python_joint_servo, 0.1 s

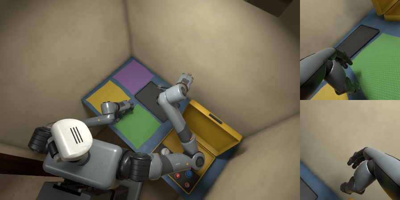R joints 22 58 0 133 35 -98 50, 546 -323 420, 24 -6 -97, 93 -26 25, 54, tips 17 11 124, 27 82 125, 6 82 125, -13 41 67. L joints 13 32 -55 124 9 -70 33, 428 -3 98, 0 0 -100, -82 57 0, 55, tips 17 -11 123, 27 -82 125, 6 -83 124, -13 -41 66. Torso joints 732. Camera 33 -280 1261, 41 11 -91, 26 -96 0
right.servo_j([0.389, 1.004, -0.006, 2.317, 0.606, -1.704, 0.864])
right.gripper.move(0.054)
right.move_thumb(0.017, 0.011, 0.124)
right.move_index(0.027, 0.082, 0.125)
right.move_middle(0.006, 0.082, 0.125)
right.move_ring(-0.013, 0.041, 0.067)
left.servo_j([0.225, 0.553, -0.962, 2.160, 0.158, -1.227, 0.584])
left.gripper.move(0.055)
left.move_thumb(0.017, -0.011, 0.123)
left.move_index(0.027, -0.082, 0.125)
left.move_middle(0.006, -0.083, 0.124)
left.move_ring(-0.013, -0.041, 0.066)
torso.move(0.732)

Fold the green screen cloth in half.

right.servo_j([0.331, 0.969, -0.083, 2.339, 0.549, -1.699, 0.921])
right.gripper.move(0.055)
left.servo_j([0.217, 0.555, -0.965, 2.151, 0.150, -1.212, 0.584])
left.move_ring(-0.013, -0.040, 0.066)
